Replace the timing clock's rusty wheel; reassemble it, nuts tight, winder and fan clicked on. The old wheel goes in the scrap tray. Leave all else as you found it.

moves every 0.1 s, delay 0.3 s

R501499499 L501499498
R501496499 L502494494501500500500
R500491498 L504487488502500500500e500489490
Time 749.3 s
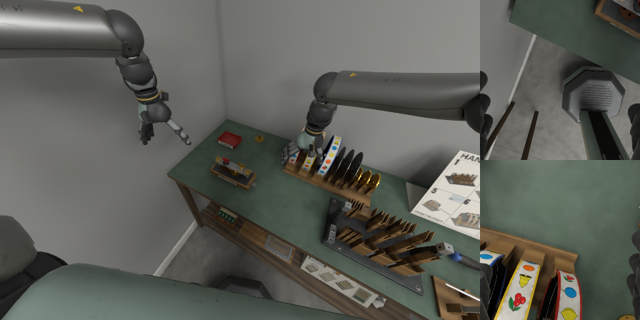C548 R563624361500600499401500515126t500425645i523574647m500574647r477574647e598528298 L436593358501600500599499486126t500576645i523426647m500426647r477426647e395506297

R500487498 L506480480504500500500e496485482
R501487498 L508473473505500499500e492485476
R501492498 L510468468505500499500e492482471
R500497498 L511465466505500499500e492483469
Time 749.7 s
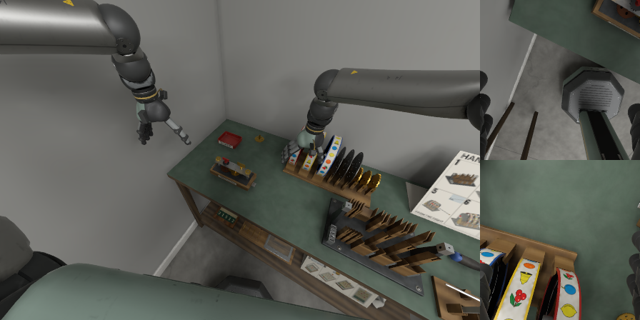C548 R563621360500600499401500515126t500425645i523574647m500574647r477574647e598527297 L437589354501600503599500486126t500576645i523426647m500426647r477426647e393503291

L511463465506500499500e494482465
L511463464506500499500e495483463
L512462463506500499500e495485463
L512463464506500499500e498486462
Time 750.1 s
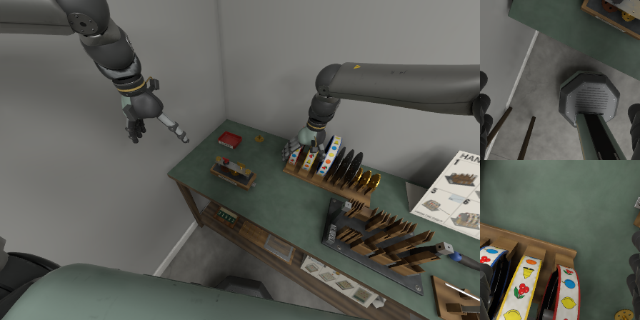C548 R563620361500600499401500515126t500425645i523574647m500574647r477574647e597526298 L442574340502599512599500485126t500576645i523426647m500426647r477426647e388496277

L511462464506500499500e499488462
L512462463506500499500
L512465462506500499500
L513467460505500499500
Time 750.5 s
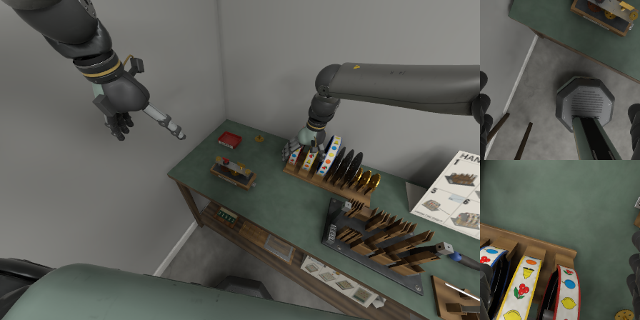C548 R563620361500600499401500515126t500425645i523574647m500574647r477574647e597526298 L446558325504597522599500485126t500576645i523426647m500426647r477426647e386490259

R500499499 L513472458505500499500e501497462
L514478457506500499500e500500462
L514486458505500499500
L513493461504501499500
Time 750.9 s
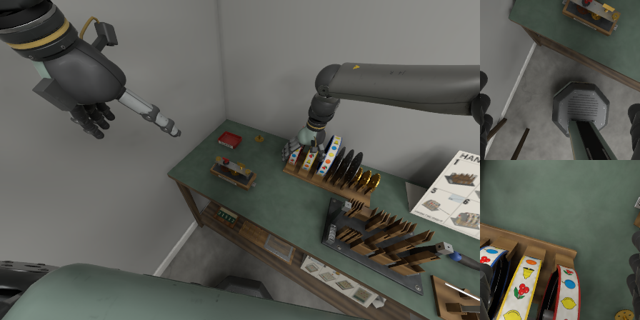C548 R563620361500600499401500515126t500425645i523574647m500574647r477574647e597526298 L452544309505595531599499486126t500576645i523426647m500426647r477426647e385489243

L511497466504501499500
L510499471503500499500
L508499476502500499500e495505497
L506499481e495504502
